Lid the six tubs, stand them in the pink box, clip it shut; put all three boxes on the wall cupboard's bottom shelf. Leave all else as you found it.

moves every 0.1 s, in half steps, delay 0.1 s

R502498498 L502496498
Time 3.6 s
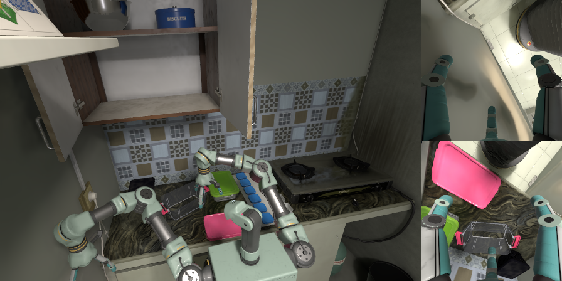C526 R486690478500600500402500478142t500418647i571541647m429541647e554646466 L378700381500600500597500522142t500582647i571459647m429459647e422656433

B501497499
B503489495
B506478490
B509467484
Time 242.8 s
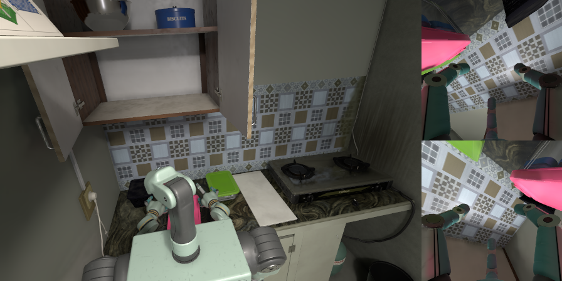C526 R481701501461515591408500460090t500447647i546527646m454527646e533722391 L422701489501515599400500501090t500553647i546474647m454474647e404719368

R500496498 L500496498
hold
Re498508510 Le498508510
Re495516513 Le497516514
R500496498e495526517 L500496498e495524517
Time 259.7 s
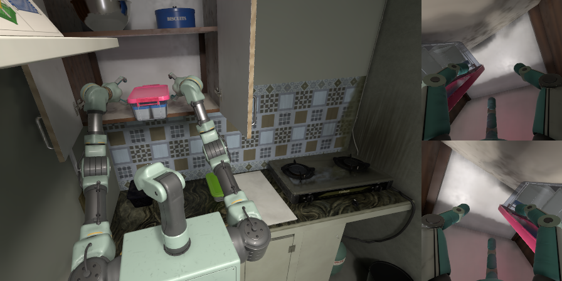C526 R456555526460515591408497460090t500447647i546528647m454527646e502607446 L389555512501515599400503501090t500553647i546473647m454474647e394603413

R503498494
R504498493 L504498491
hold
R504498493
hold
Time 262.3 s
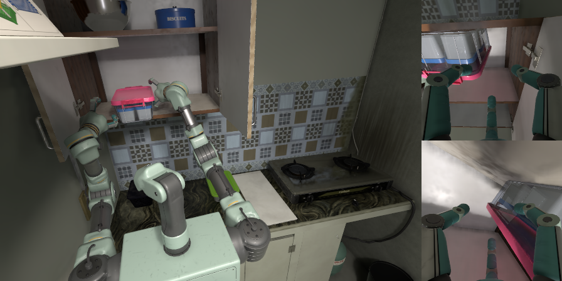C526 R431559517445514582417494445090t500447647i546526647m454527646e492610443 L388564457482487598412547490079t500548647i541476646m459476647e389636418

R413498477 L501500494503498496500
R413498477
R413498477
R413498477i500502499
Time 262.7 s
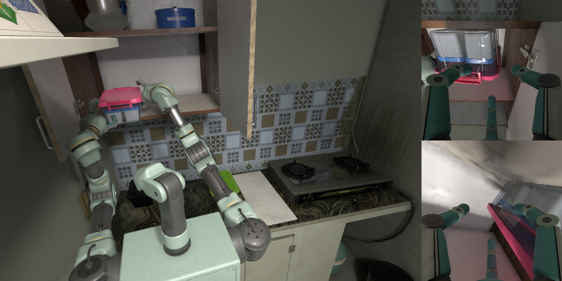C526 R417559514445515582417494445090t500447647i546526647m454527646e485606438 L388565456480486597414550489079t500548647i541476646m459476647e390638419

R415498477
R430498480
R454498483 L504496499
R500498492 L500496522
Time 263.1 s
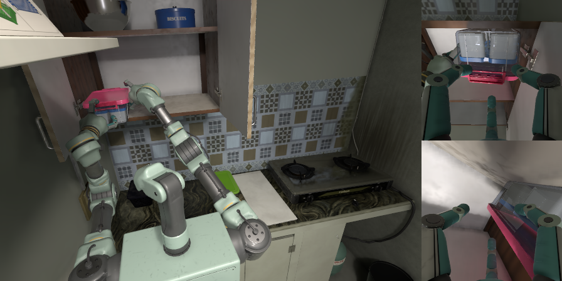C526 R404559511445515582417494445090t500447647i546527646m454527646e478598429 L388565456480486597414550489079t500548647i541476646m459476647e390638419

R543498500i499501500 L494496554
R573498490500502500500 L491498568
R586498468500504500500i500499500 L491498568
R583492429500510500500 L489498565496500501500
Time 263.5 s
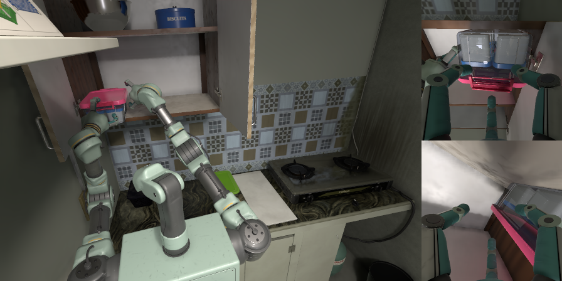C526 R408559511445515582416494445090t500447647i546528646m454527646e478599430 L386565463480486597414550489079t500548647i541476646m459476647e388639418

R576486393500514498500e510558531 L483496566492500498500
R571482365500516498500e510536520 L476494573486500497500
R569480355501518496500e521512516 L470492578484500497500
R571482357501518496500e518496510 L469494584482500497500
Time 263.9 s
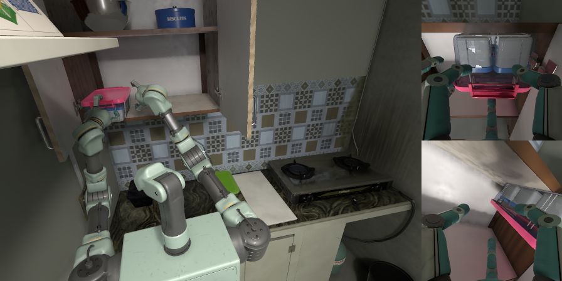C526 R421557493451515586413495451090t500447647i546527646m454527646e481610437 L382565476480492598415550486080t500548647i542476646m459476647e385638417

R574482364501518496500e518482503 L471494588482500497500
R588484383510516500500e532492514 L472496590482500497500
R606484407522510502500 L472496590482500497500
R629484434535506507500 L471496588482500497500
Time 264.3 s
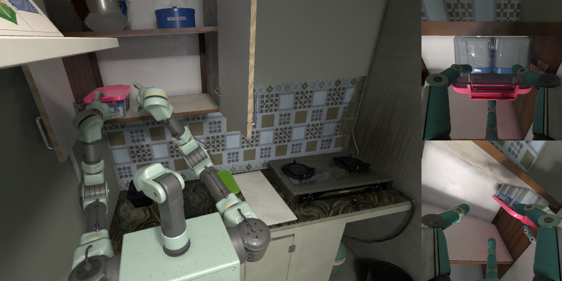C526 R431555477458513590409497458090t500447647i546527646m454527646e483609438 L378564488480501598415550482080t500548647i542476646m459476647e384633416

R642486452541502508500 L473494586482500499500
R643486465543502508500 L478496569
R632488473541502508500 L489496547
R607488476533502507500 L495496524498500500500
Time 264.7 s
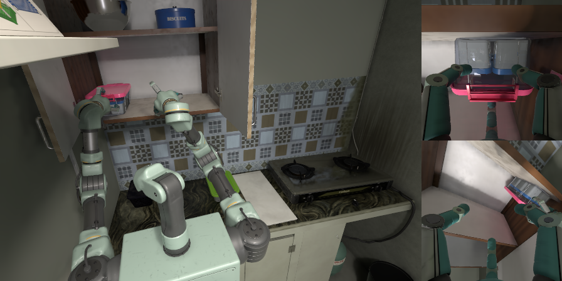C526 R451552470459492591409501459090t500447647i546527646m454527646e493615445 L373564501480510598416550478080t500548647i542476646m459476647e385623415

R579490481526500505500 L498496510
R550492485516500503500
hold
Li499499500
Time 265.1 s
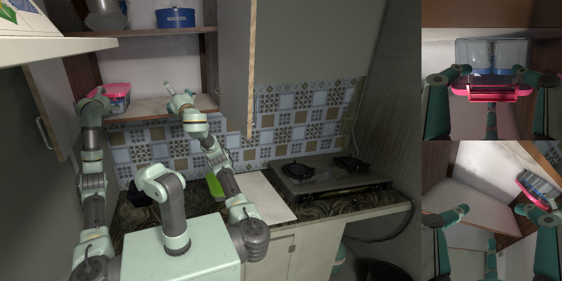C526 R463551468460478589408504460090t500447647i546527646m454527646e505619450 L373564503480510597416550478080t500548647i542476646m459476647e385621415

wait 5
Li499500501
L504496499
hold
hold
Li499500500
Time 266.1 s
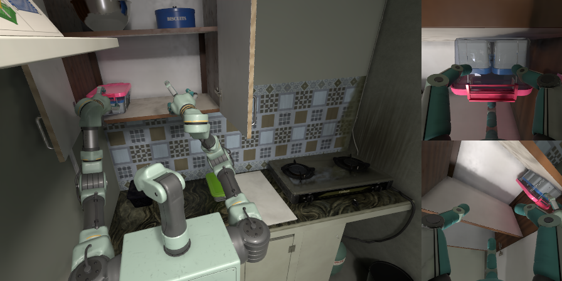C526 R463551468460478589408504460090t500447647i546527646m454527646e506619450 L373564503480510597416550478080t500548647i542476647m459476647e385621415

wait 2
R526500523496500499500t500493500i505503500m494503500 L512496451499502504500i499500499
R548506548492500498500t500485500i513507500m487508500 L522496409500504510500t500504500i503498499m496498500
R557536562488500498500t500479500i519510500m481511500 L535488372499506514500t500512500i511494500m488493500
R548570556486500497500t500484500i515508500 L549480363499508516500t500520500i518490500m482489500
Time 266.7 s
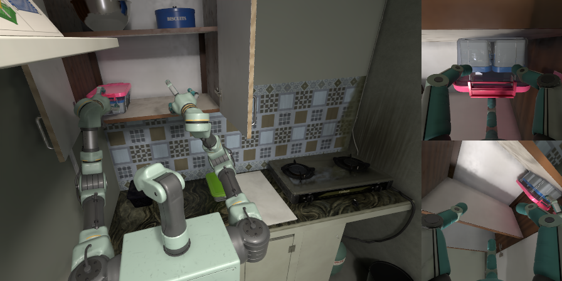C526 R465551470460480589408504460103t500440647i551530647m449530647e508620451 L374564499481510598415548478081t500549647i541476647m458476647e385623415

R534602545486500497500 L563464366499508518500t500522500i521488500m479488500
R523620541486500497500 L574450374499508518500t500516499e529470508
R517628538484500497500 L582442382499508518500
R515630538484500497500 L585444390499510518500t500503500
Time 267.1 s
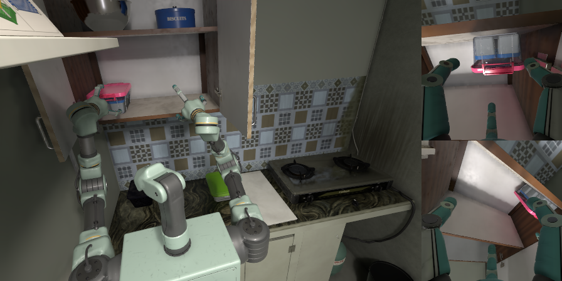C526 R471564479460486591408503460135t500424647i566538647m435538647e516631454 L382560479484509598411541482130t500573647i563463647m437463647e385624415

R517632536484500497500 L577466409499510518500
R517632536484500497500e540618492 L562496431499508518500e512490502
R515632536486500497500 L544542462499508518500e484536501
R513632537484500497500 L526580491499508518500
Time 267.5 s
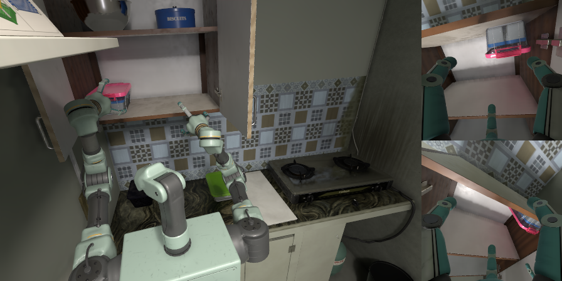C526 R474584485460494591408501460136t500424647i566538647m435538647e522648454 L394554465488508599406532486136t500576647i565462647m434462647e391617417

R511630537487500495500 L509616514499510518500
R511630537485500495500 L503634527499510518500e475640505
R513630535487500495500 L500644533499510516500e484656499
R514624533486500497500 L501646535499510516500e488658489
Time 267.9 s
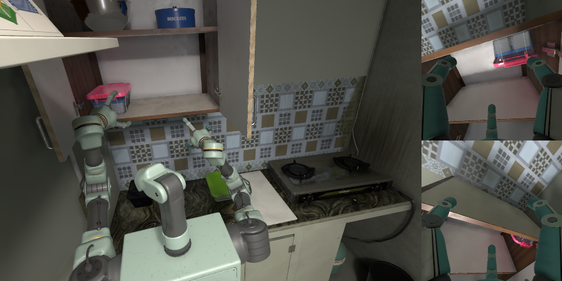C526 R476605492460502591409500460136t500424647i566538647m435538647e529665451 L397569466491508599403523490136t500576647i565462647m434462647e387631417

R512592523490500498500 L501646535499508516500e490658480
L501646535499508518500e488656467
L499648535499508518500e490654457
R500504498 L497646536499508518500e490648447
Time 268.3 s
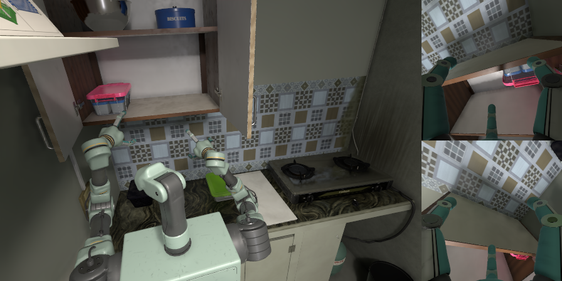C526 R477621496460508591409498460136t500424647i566538647m435538647e536677446 L398591472495508600401514494136t500576647i565462647m434462647e385654415

L495636534499508516500e493634444
L498620530499508514500e494614446
L500594522500506512500
L501566515
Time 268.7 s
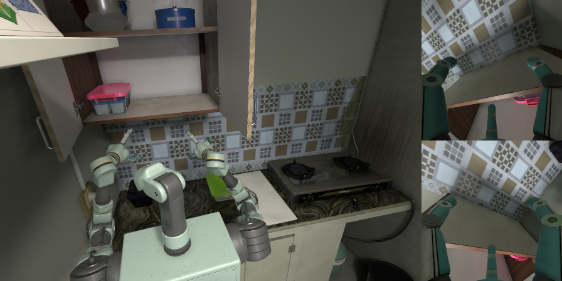C526 R477622496460508591409498460136t500424647i566538647m435538647e536677445 L397615478499508600400505499136t500576647i565462647m434462647e383678405

L501538506
hold
hold
hold
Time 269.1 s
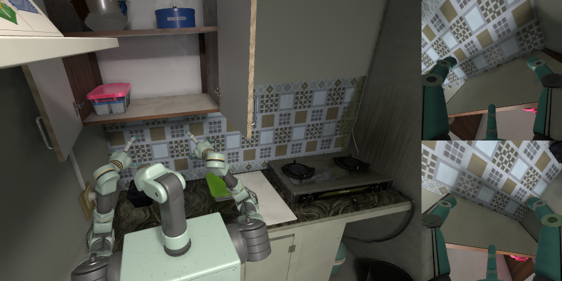C526 R477622496460508591408498460136t500424647i566538647m435538647e536677445 L397622480500508600400502500136t500576647i565462647m434462647e383682403

hold
hold
hold
R498496498
L500496498
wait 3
B500499499
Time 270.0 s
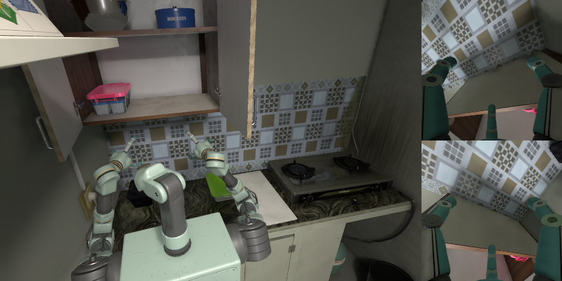C526 R477622497460508591408498460136t500424647i566538647m435538647e536677445 L397622480500509600400502500136t500576647i565462647m434462647e383683403

B501491489
B502477473
B502464458
B502459452
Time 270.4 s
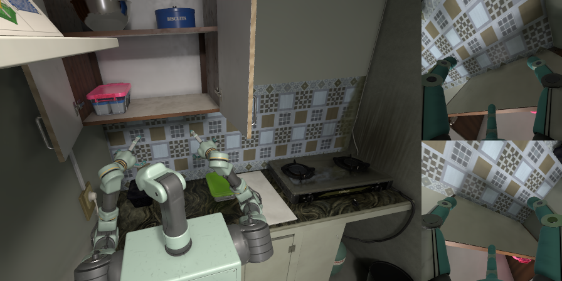C526 R486621497464508593407499464136t500424647i566538647m435538647e543677445 L405622485505508600400503505136t500576647i565462647m434462647e389683407

B502464458
B502478474
hold
hold
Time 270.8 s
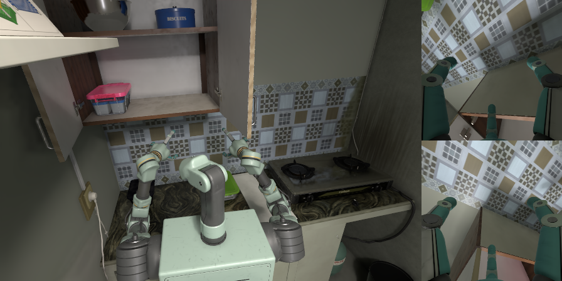C526 R524623502474508596404497474136t500424647i566538647m435538647e568677441 L442622497515509598401501515136t500576647i565462647m434462647e410683421

hold
L491498496500502500500
hold
hold
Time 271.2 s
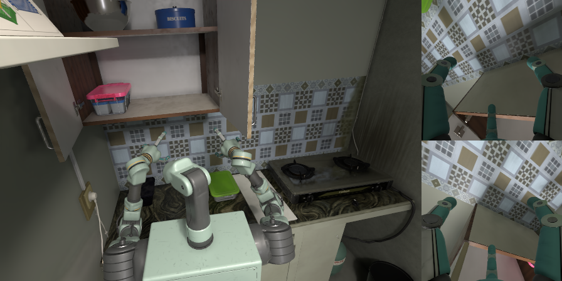C526 R513621499473508596404499473136t500424647i566538647m435538647e566677442 L431622495515508599401503514136t500576647i565462647m434462647e409683420

hold
hold
hold
hold
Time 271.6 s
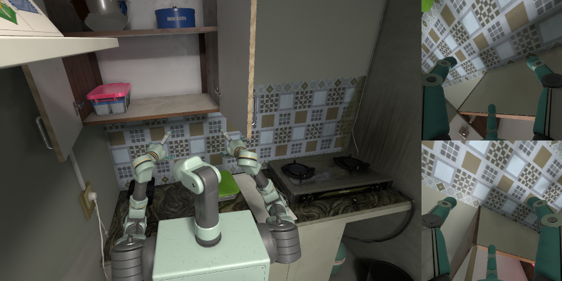C526 R519622501473508596404498473136t500424647i566538647m435538647e568677441 L437622496515509598401501515136t500576647i565462647m434462647e410682421

hold
hold
hold
hold
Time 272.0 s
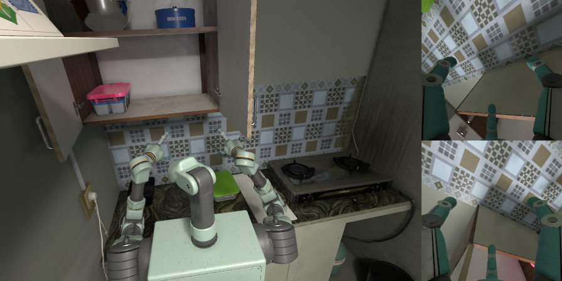C526 R516622500473508596404499473136t500424647i566538647m435538647e567677441 L434622495515509598401502515136t500576647i565462647m434462647e409682421

R503500496 L503500496
R499508496e500514500 L499508496e500514500
R497522495e500526500 L497524495e500526500
R497538495e500544500 L497540495e500544500
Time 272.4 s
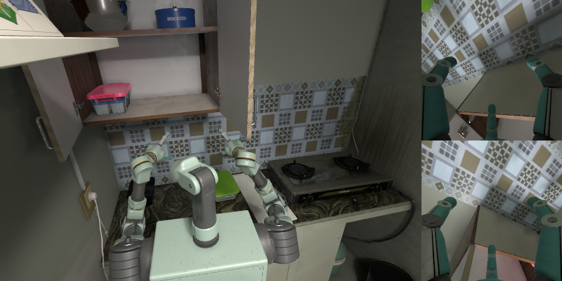C526 R517623500473508596404498473136t500424647i566538647m435538647e567677441 L435623495515509598401502515136t500576647i565462647m434462647e410683421

R498554498e500558498 L498554498e500558498
R500566498e503568494 L500566498e501568494
R500566498e503568494 L502566498e501568496
R501564496e503566496 L501562496e501566496
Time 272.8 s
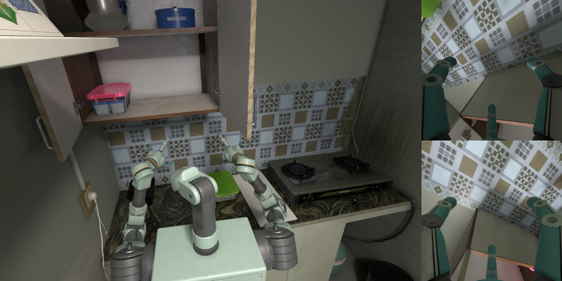C526 R516632500473508596404498473136t500424647i566538647m435538647e567685441 L435631495515509598401502515136t500576647i565462647m434462647e409690420

R501558496e500562498 L501558496e500562500
R501556496e500562500 L499556496e500560500
R501554496e500558502 L501554496e500558502
R501556496e500562500 L500558498e500562500
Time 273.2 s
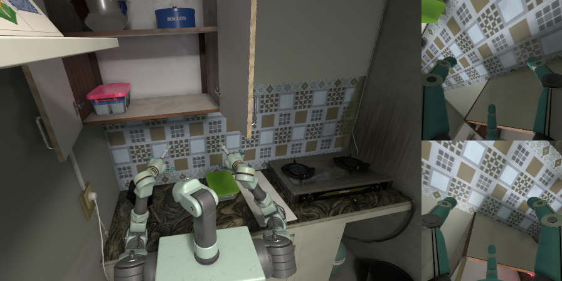C526 R517642500473508596404498473136t500424647i566538647m435538647e568697440 L435642495515509598401502515136t500576647i565462647m434462647e409703420

R501554496e500558502 L500554498e502558502
R501558496e500562500 L500558498e500562500
R501556496e500560500 L501556496e502560500
R498556498e500560500 L501556496e500560500
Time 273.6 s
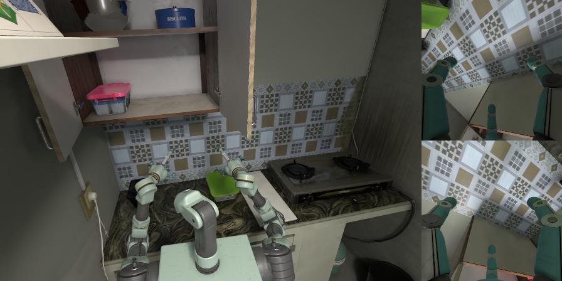C526 R517650500473508596404498473136t500424647i566538647m435538647e568704440 L435650496515509598401502515136t500576647i565462647m434462647e409709420

R498554498e500560500 L501556496e500560500
R498556498e500560500 L501556496e500560500
R501556496e500560500 L501556496e502560500
R501550496e497556504 L500548498e501554504
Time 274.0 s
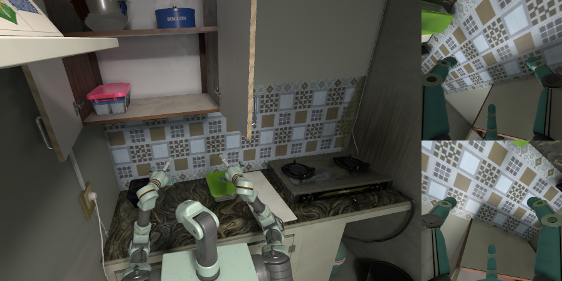C526 R516659500473508596404498473136t500424647i566538647m435538647e568713440 L435659495515509598401502515136t500576647i565462647m434462647e409718420

R501538496e497544506 L500538498e503544507
Re497528506
hold
L499500496
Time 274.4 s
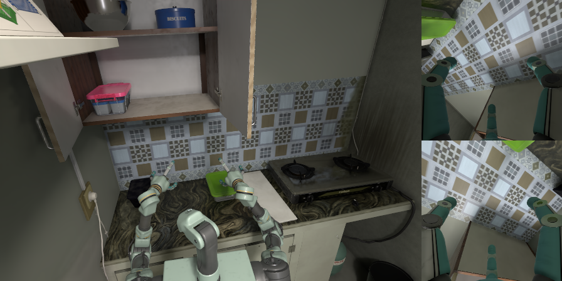C526 R517665500473508596404498473136t500424647i566538647m435538647e567720441 L435665496515509598401502515136t500576647i565462647m434462647e409726421

hold
hold
hold
R500500498
Re484512499
